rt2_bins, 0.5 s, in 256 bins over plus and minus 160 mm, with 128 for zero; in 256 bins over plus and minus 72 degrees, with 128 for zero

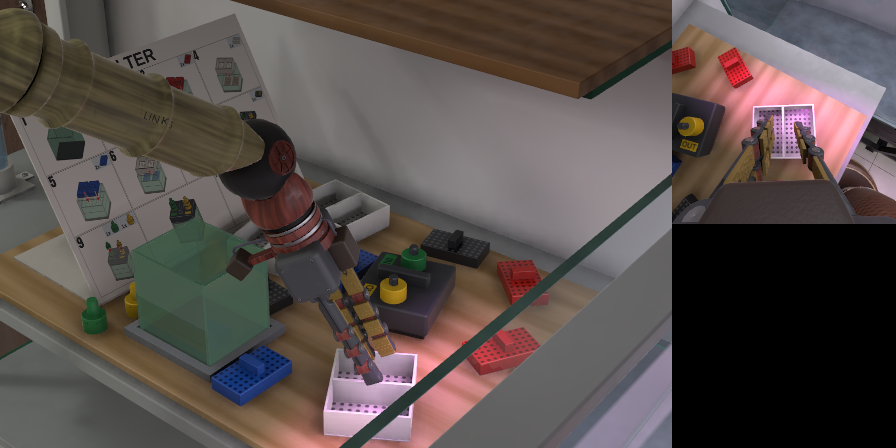R 585 -72 939, 35 -25 -90, -69 -72 -6, 32. Base. Camera -44 -833 1681, 53 69 -50, 79 -61 0

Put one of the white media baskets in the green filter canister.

0 135 123 97 129 136 127 192 128 128 128
